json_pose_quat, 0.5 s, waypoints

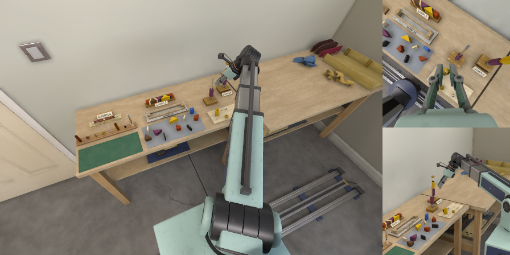R 689 -304 224, 43 34 -84, 62 -79 0, 15. Camera 23 141 838, 56 -23 -80, -39 -92 0
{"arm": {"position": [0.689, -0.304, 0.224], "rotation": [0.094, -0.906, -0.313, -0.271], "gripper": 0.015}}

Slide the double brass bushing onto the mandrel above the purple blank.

{"arm": {"position": [0.763, -0.310, 0.264], "rotation": [0.103, -0.896, -0.338, -0.270], "gripper": 0.008}}
